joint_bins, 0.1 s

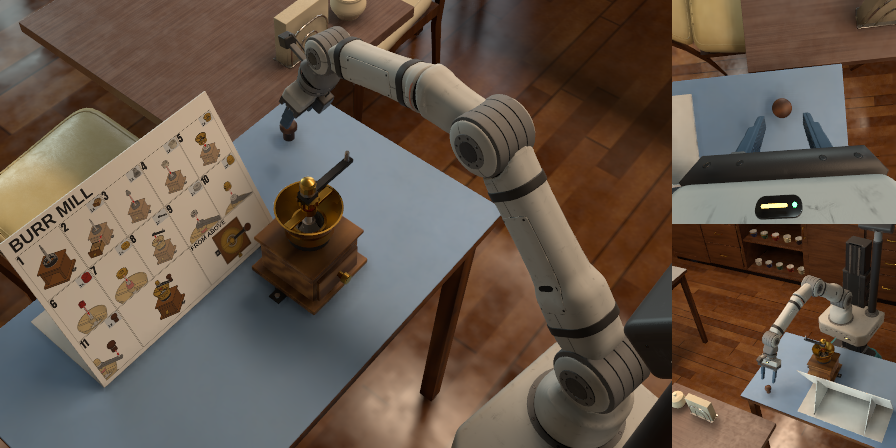R joints 0 41 68 4 49 -11, 797 8 82, 37 5 -93, 15 -99 0, 54. Torso joints 329. Camera -115 705 1245, 45 -40 -80, -65 -76 1

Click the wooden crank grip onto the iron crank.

128 132 126 128 127 128 124 128
